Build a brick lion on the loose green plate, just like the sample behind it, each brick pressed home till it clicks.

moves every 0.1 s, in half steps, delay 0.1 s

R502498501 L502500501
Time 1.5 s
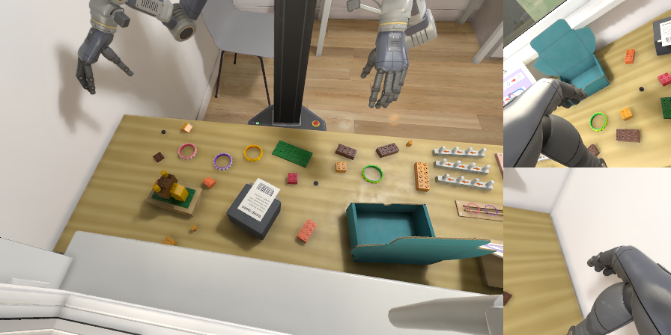C561 R386623395499599490423493437096t515488623i521606624m504606625r487607622l472604602e426627470 L569628379491599494501506600096t515512623i521394624m504394625r487393622l472396602e621631442

Lm500502500
Li498500500m500519499r500511501l500502501
Li496500500m500544485r500542494l502524507
Li495500500m501554462r502563467l506554496
Lm502539457r503549448l507560468
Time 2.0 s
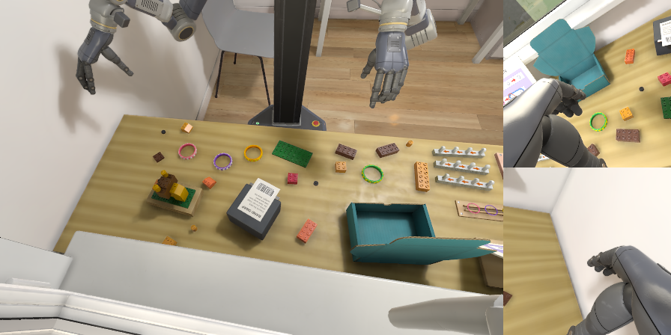C561 R386623395499599490423493437096t515488623i521606624m504606625r487607622l472604602e426627470 L569628379491599494501506600080t515512623i517394624m504440608r488439612l474425609e621631442

Li498500500m502516470l505537455
Lm501504488r501503481l501510466
Lm500501494l500500486
Lt500499500i500501500m500500496r500500495l500499494
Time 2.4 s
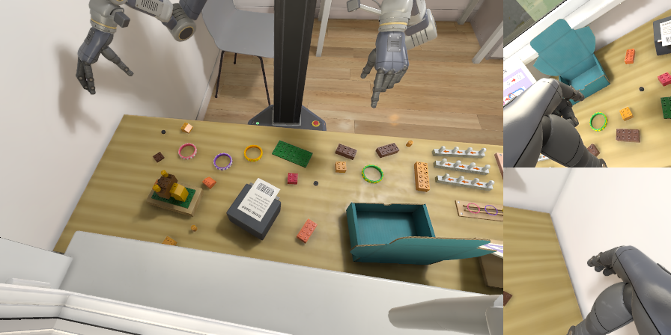C561 R386623395499599490423493437096t515488623i521606624m504606625r487607622l472604602e426627470 L569628379491599494501506600072t515512623i515395624m506456578r490460571l478462563e621631442

L501510496500500503500t500491501i500509501m500500497
L501526486499500504500t500486501i500512501
L501546473501502511500t500485501i500515501
L501566460503504522500t500487500i500514500
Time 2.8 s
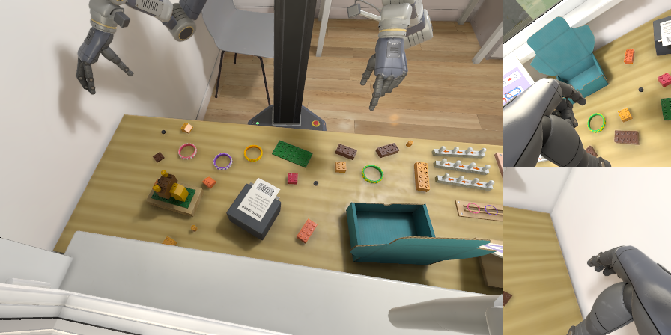C561 R386623395499599490423493437096t515488623i521606624m504606625r487607622l472604602e426627470 L568634375486599495501505600052t515499624i515408625m506456575r490460566l479461560e619634447

L503580451502506530500t500487500i500513500e467530558
L502584448502506532500t500497500i500502500
L502586448504504534500t501485499i501513499m500500498r500499498l500500498
L501586447505504532500t500497500i500504500m500500499r500499500l501500500
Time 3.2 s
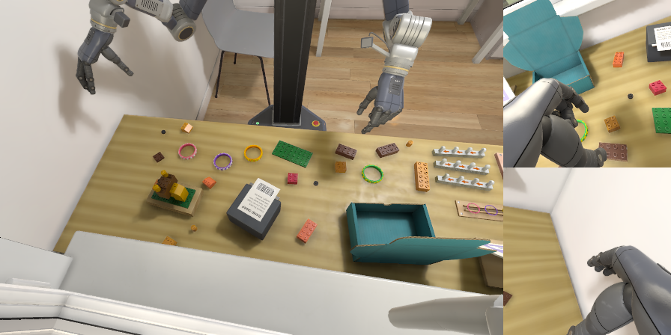C561 R387623395499599490423493437096t515488623i521606624m504606625r487607622l472604602e426627470 L567652364463593499504502600034t516487624i516420625m506456574r490460566l478461559e612639457

L502584448504504531500t499497500i499503500
L503582451504504531500t500490499i500510499r499500500l500499500
L502568458503504522500t499500500i500499500m500500501r500501500l500499500
L502548468500502513500t500502500e510490475
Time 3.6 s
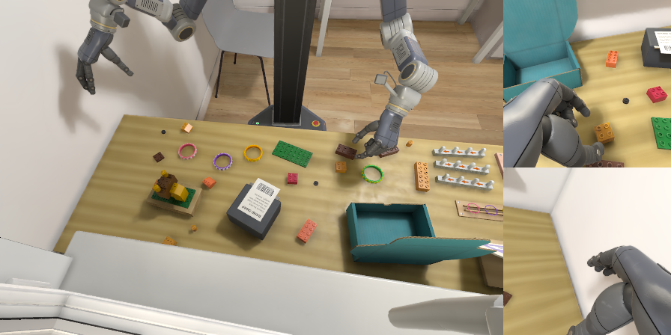C561 R386623395499599490423493437096t515488623i521606624m504606625r487607622l472604602e426627470 L567668355446584504507500600021t515479624i516429625m506456574r490460566l479461559e612639455

L501528483l500501500
hold
Lr500499500
hold
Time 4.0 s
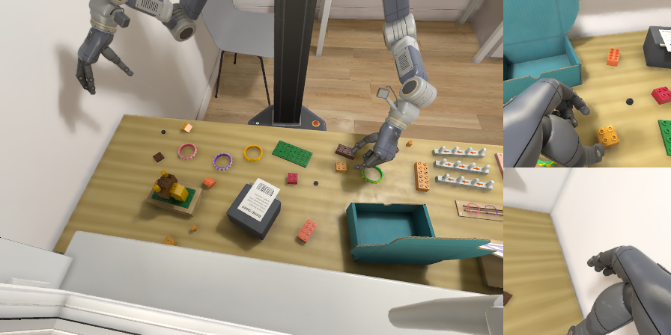C561 R387623395499599490423493437096t515488623i521606624m504606625r487607622l472604602e426627470 L567673351443582504508500600029t515483624i515423625m506456574r490460566l479461559e613638452

hold
hold
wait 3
L490516503502502501500
L479534504
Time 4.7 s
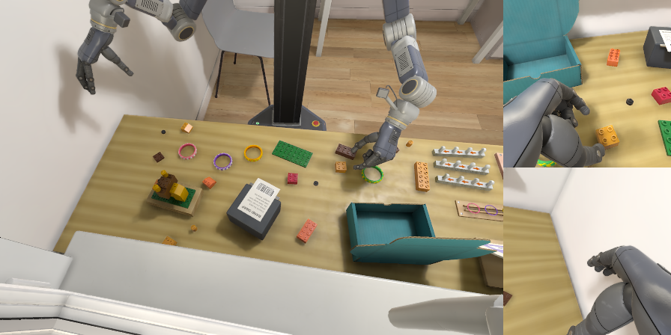C561 R387623395499599490423493437096t515488623i521606624m504606625r487607622l472604602e426627470 L566674351443582505508500600029t515483624i515423625m506456574r490460566l478461559e612638451

L473542505
L475544506500502500500
L479538504
L486526504
